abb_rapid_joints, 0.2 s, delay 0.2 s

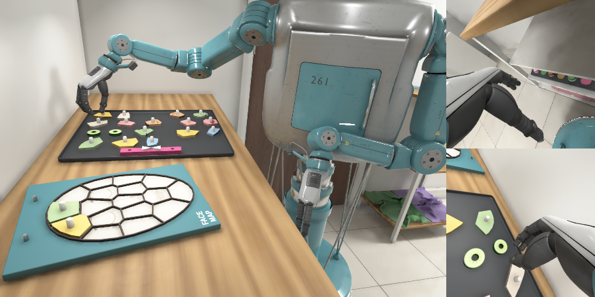R joints -34 44 70 93 66 -69 -11, 235 -709 877, 1 0 -100, 86 -51 1, 18, tips 15 30 125, 24 63 126, 6 63 126. L joints 13 9 -72 109 -22 -92 70, 269 -21 681, -13 0 -99, -99 0 13, 96, tips 15 12 123, 21 -106 124, 4 -106 125. Torso joints 264. Base. Camera 975 -53 1181, -87 -26 -42, -31 95 6
T_ROB_R: MoveAbsJ [-34.1,44.1,70.3,92.8,65.6,-69.0,-11.1], vmax, fine, tool0;
T_ROB_R: g_MoveTo 18.4;
T_ROB_R: Set_thumb [15.3,29.9,124.6];
T_ROB_R: Set_index [23.6,63.1,125.7];
T_ROB_R: Set_middle [6.0,63.4,125.5];
T_ROB_L: MoveAbsJ [13.0,8.9,-71.8,108.8,-21.8,-91.8,69.9], vmax, fine, tool0;
T_ROB_L: g_MoveTo 96.0;
T_ROB_L: Set_thumb [15.2,11.9,123.1];
T_ROB_L: Set_index [21.2,-105.6,124.3];
T_ROB_L: Set_middle [4.1,-106.2,125.3];
Set_torso [263.8];
Set_base [0.0,0.0,0.0];

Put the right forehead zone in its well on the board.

T_ROB_R: MoveAbsJ [-37.2,48.4,80.9,66.9,82.4,-75.9,-50.3], vmax, fine, tool0;
T_ROB_R: g_MoveTo 18.6;
T_ROB_R: Set_thumb [15.4,30.0,124.6];
T_ROB_R: Set_index [24.0,63.7,125.8];
Set_base [0.2,0.1,0.0];
